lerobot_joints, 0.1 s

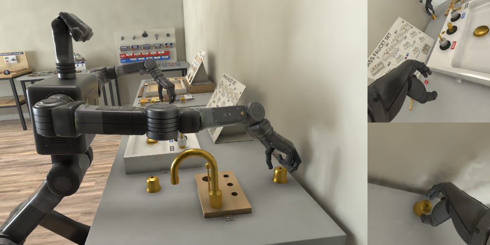R joints 91 14 -93 33 63 -58 51, 753 -225 52, 0 0 -100, 92 -38 0, 50, tips 15 14 124, 24 79 125, 6 79 125, -10 40 66, -21 39 60. L joints 90 96 -77 105 114 -67 -37, 387 445 150, 0 -1 -100, -73 68 -1, 49, tips 15 -15 124, 24 -79 126, 6 -79 125, -10 -40 66, -21 -39 59. Torso joints 241. Base. Camera 367 -1003 519, 7 94 -33, 99 -10 -6
{"right_j1.pos": 91.2, "right_j2.pos": 13.9, "right_j3.pos": -93.2, "right_j4.pos": 33.2, "right_j5.pos": 63.4, "right_j6.pos": -58.2, "right_j7.pos": 51.2, "right_grip.pos": 52, "right_thumb_x.pos": 14.8, "right_thumb_y.pos": 14.2, "right_thumb_z.pos": 124.0, "right_index_x.pos": 23.9, "right_index_y.pos": 79.3, "right_index_z.pos": 125.1, "right_middle_x.pos": 6.2, "right_middle_y.pos": 79.1, "right_middle_z.pos": 125.3, "right_ring_x.pos": -10.3, "right_ring_y.pos": 40.0, "right_ring_z.pos": 66.2, "right_little_x.pos": -21.1, "right_little_y.pos": 39.3, "right_little_z.pos": 59.6, "left_j1.pos": 89.8, "left_j2.pos": 96.3, "left_j3.pos": -76.5, "left_j4.pos": 104.6, "left_j5.pos": 114.4, "left_j6.pos": -67.1, "left_j7.pos": -37.2, "left_grip.pos": 51, "left_thumb_x.pos": 14.9, "left_thumb_y.pos": -14.8, "left_thumb_z.pos": 124.5, "left_index_x.pos": 23.6, "left_index_y.pos": -78.9, "left_index_z.pos": 125.6, "left_middle_x.pos": 6.1, "left_middle_y.pos": -79.3, "left_middle_z.pos": 125.2, "left_ring_x.pos": -9.8, "left_ring_y.pos": -40.1, "left_ring_z.pos": 65.7, "left_little_x.pos": -21.1, "left_little_y.pos": -38.9, "left_little_z.pos": 59.4, "t1.pos": 241.1, "forward.pos": 0.0, "left.pos": 0.0, "turn_left.pos": 0.0}

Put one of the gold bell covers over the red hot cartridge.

{"right_j1.pos": 91.2, "right_j2.pos": 13.6, "right_j3.pos": -97.4, "right_j4.pos": 32.7, "right_j5.pos": 66.2, "right_j6.pos": -55.9, "right_j7.pos": 52.2, "right_grip.pos": 52, "right_thumb_x.pos": 14.9, "right_thumb_y.pos": 13.8, "right_thumb_z.pos": 124.0, "right_index_x.pos": 23.9, "right_index_y.pos": 79.5, "right_index_z.pos": 125.1, "right_middle_x.pos": 6.2, "right_middle_y.pos": 79.2, "right_middle_z.pos": 125.3, "right_ring_x.pos": -10.3, "right_ring_y.pos": 40.0, "right_ring_z.pos": 66.3, "right_little_x.pos": -20.8, "right_little_y.pos": 39.4, "right_little_z.pos": 59.7, "left_j1.pos": 90.0, "left_j2.pos": 96.4, "left_j3.pos": -76.2, "left_j4.pos": 104.7, "left_j5.pos": 114.5, "left_j6.pos": -67.5, "left_j7.pos": -37.1, "left_grip.pos": 51, "left_thumb_x.pos": 15.0, "left_thumb_y.pos": -14.6, "left_thumb_z.pos": 124.5, "left_index_x.pos": 23.6, "left_index_y.pos": -78.7, "left_index_z.pos": 125.6, "left_middle_x.pos": 6.0, "left_middle_y.pos": -79.3, "left_middle_z.pos": 125.2, "left_ring_x.pos": -9.9, "left_ring_y.pos": -40.1, "left_ring_z.pos": 65.6, "left_little_x.pos": -21.5, "left_little_y.pos": -39.0, "left_little_z.pos": 58.9, "t1.pos": 239.0, "forward.pos": 0.0, "left.pos": 0.1, "turn_left.pos": 0.0}
